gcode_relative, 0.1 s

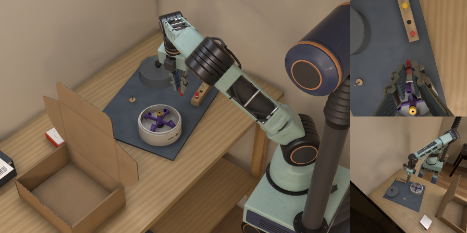R 493 -147 133, 1 -16 -99, -100 -6 0, 12. Base. Camera -252 1063 1418, 38 -60 -71, -85 -53 -1

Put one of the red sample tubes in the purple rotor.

G91 G1 X3.3 Y20.9 Z1.9 A-3.6 B-0.3 C0.0 S9.0
